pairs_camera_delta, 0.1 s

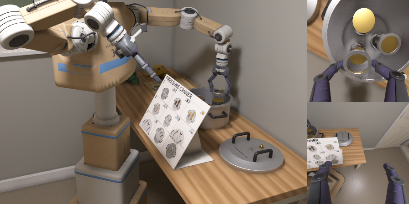R -2 -90 1031, 66 66 36, 18 32 -93, 126, tips 0 -74 146, 0 74 147. L 348 -58 1734, -1 91 40, -83 -24 51, 65, tips 0 40 146, 0 -41 147. Base. Camera 801, 1 -91 -40

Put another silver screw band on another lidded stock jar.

R: position x=+0 y=+0 z=+0 rotation rx=-0.1 ry=+0.0 rz=+0.0 index index_x=+0 index_y=+0 index_z=+0 | L: position x=-1 y=+8 z=+4 grip=-15 thumb thumb_x=+0 thumb_y=-12 thumb_z=-2 index index_x=+0 index_y=+18 index_z=-3 | base forward=+0 left=+0 turn_left=+0.0
